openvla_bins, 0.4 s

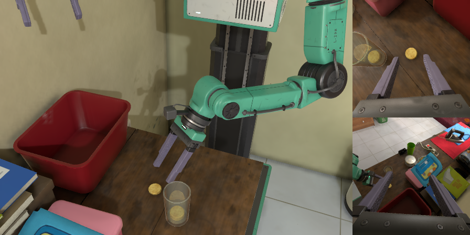R -229 -189 622, 33 93 -15, -89 26 -37, 80. L -30 132 847, -49 83 27, -54 -53 66, 53. Camera 695, -1 -78 -63

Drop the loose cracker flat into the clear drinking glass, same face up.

128 128 128 128 128 128 255 116 149 135 130 128 128 150
